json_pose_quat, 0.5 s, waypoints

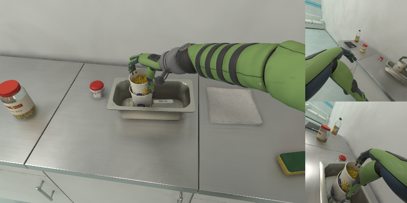R 904 -301 171, 33 5 -94, 93 18 33, 85, tips 15 -8 145, 23 92 144, 6 91 144. L 562 234 294, 30 -67 -68, -93 -37 -5, 118, tips 15 27 141, 23 -110 144, 6 -110 144. Camera 435 -1 675, 54 -39 -74, -60 -80 -1
{"right": {"position": [0.904, -0.301, 0.171], "rotation": [0.112, 0.628, 0.760, 0.124], "gripper": 0.085, "thumb": [0.015, -0.008, 0.145], "index": [0.023, 0.092, 0.144], "middle": [0.006, 0.091, 0.144]}, "left": {"position": [0.562, 0.234, 0.294], "rotation": [0.207, 0.753, -0.523, 0.341], "gripper": 0.118, "thumb": [0.015, 0.027, 0.141], "index": [0.023, -0.110, 0.144], "middle": [0.006, -0.110, 0.144]}}

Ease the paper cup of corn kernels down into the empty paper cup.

{"right": {"position": [0.903, -0.302, 0.142], "rotation": [0.112, 0.628, 0.760, 0.125], "gripper": 0.071, "thumb": [0.015, -0.004, 0.146], "index": [0.023, 0.089, 0.144], "middle": [0.006, 0.090, 0.144]}, "left": {"rotation": [0.207, 0.753, -0.523, 0.342]}}
